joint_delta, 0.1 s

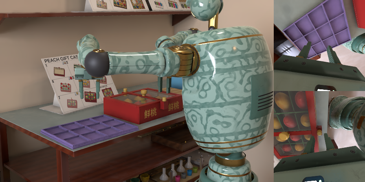R joints 111 10 -93 117 -116 103 -26, 357 20 137, 0 0 -100, -98 -19 0, 32. L joints 111 77 -91 114 134 -117 32, 444 389 157, 0 -1 -100, -70 -72 1, 54. Torso joints 225. Base. Camera -762 1310 523, 69 -69 -22, -70 -71 0

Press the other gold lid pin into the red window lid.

R551504543486553537469500 B500500500
